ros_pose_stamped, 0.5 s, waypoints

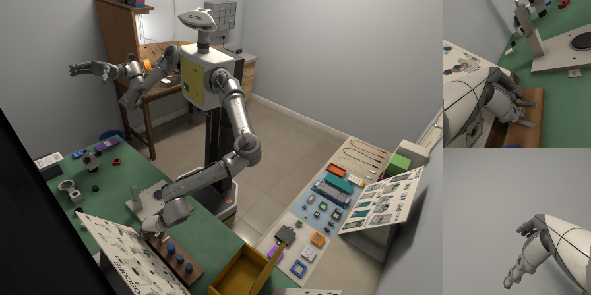R 612 -4 555, 66 75 4, 71 -65 27, 104, tips 9 -10 133, 25 112 135, 7 113 135, -11 113 131. L 624 486 40, 0 0 -100, -72 70 0, 22, tips 15 -31 134, 25 -69 136, 6 -70 135, -11 -44 71. Base. Camera 792 1044 956, -52 -59 -62, -78 62 7
right_pose: {position: {x: 0.6118, y: -0.0042, z: 0.5546}, orientation: {x: -0.587, y: -0.369, z: -0.692, w: 0.201}}
right_gripper: {position: 0.1037}
right_thumb: {thumb_x: 0.0088, thumb_y: -0.0099, thumb_z: 0.1331}
right_index: {index_x: 0.0249, index_y: 0.1122, index_z: 0.1349}
right_middle: {middle_x: 0.0065, middle_y: 0.1127, middle_z: 0.1354}
right_ring: {ring_x: -0.0114, ring_y: 0.1131, ring_z: 0.1314}
left_pose: {position: {x: 0.6236, y: 0.4864, z: 0.0404}, orientation: {x: -0.389, y: 0.921, z: 0.000, w: 0.001}}
left_gripper: {position: 0.0224}
left_thumb: {thumb_x: 0.0153, thumb_y: -0.0310, thumb_z: 0.1343}
left_index: {index_x: 0.0253, index_y: -0.0692, index_z: 0.1357}
left_middle: {middle_x: 0.0064, middle_y: -0.0699, middle_z: 0.1351}
left_ring: {ring_x: -0.0113, ring_y: -0.0436, ring_z: 0.0713}
base: {forward: 0.0000, left: 0.0000, turn_left: 0.000}

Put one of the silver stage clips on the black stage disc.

right_pose: {position: {x: 0.6121, y: -0.0041, z: 0.5545}, orientation: {x: -0.587, y: -0.369, z: -0.692, w: 0.201}}
left_pose: {position: {x: 0.6235, y: 0.4861, z: 0.0408}, orientation: {x: -0.389, y: 0.921, z: 0.000, w: 0.001}}
left_gripper: {position: 0.0048}
left_thumb: {thumb_x: 0.0170, thumb_y: -0.0394, thumb_z: 0.1343}
left_index: {index_x: 0.0254, index_y: -0.0576, index_z: 0.1348}
left_middle: {middle_x: 0.0064, middle_y: -0.0613, middle_z: 0.1351}
left_ring: {ring_x: -0.0113, ring_y: -0.0436, ring_z: 0.0714}
